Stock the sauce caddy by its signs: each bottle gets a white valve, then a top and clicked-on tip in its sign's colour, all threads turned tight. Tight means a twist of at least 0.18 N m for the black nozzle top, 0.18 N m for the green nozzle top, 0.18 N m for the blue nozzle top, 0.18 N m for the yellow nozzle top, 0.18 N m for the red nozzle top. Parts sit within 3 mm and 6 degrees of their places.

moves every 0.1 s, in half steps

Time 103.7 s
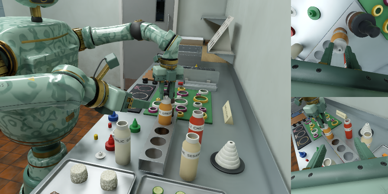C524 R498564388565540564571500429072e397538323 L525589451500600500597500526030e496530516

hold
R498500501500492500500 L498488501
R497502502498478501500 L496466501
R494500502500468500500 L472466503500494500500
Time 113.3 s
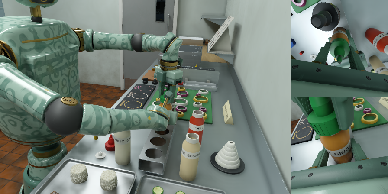C524 R526609452524541588596501473052e454566367 L525590451499600500555500416046e497546516

L500502500499610498500
L500502500499610498500
L501502502499612498500
L501502502498610497500
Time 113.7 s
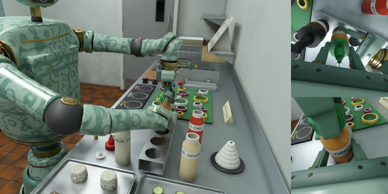C524 R526609452524540588596501473052e454566367 L525591451499600500478500402046e497551514

L501502502498608497500
L500502500499610498500
L500502500500612500500
L500502500499608498500e497520492
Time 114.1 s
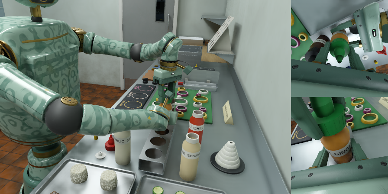C524 R526609452524540588596501473052e454566367 L525591451500600500415500447046e496557513

R498498501 L500502503499610498500
L500502503499612498500
L500502500500604500511
L500502500500566500500
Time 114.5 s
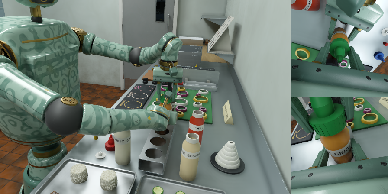C524 R526609452524541588596500473052e454566367 L525591451500600500402500522054e495562511

hold
hold
L498498501500492500500
L497498500500456500500
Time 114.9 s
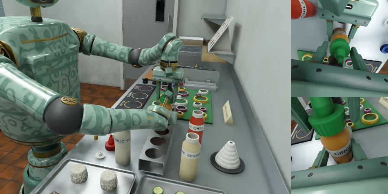C524 R526609452524541588596500474052e454566367 L526591451500600500405500531057e494563510

L500498500500416500500
L500498500500396500500
L498498501501392502500
L497498500501392502500e504474509
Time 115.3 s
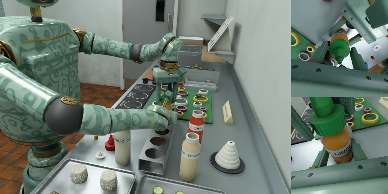C524 R526609452524541588596500474052e454566367 L525591451500600500407500464057e496557513

L498498501500392500500
L498500501500392500500
L500498500500392500500
L500498500501394502500
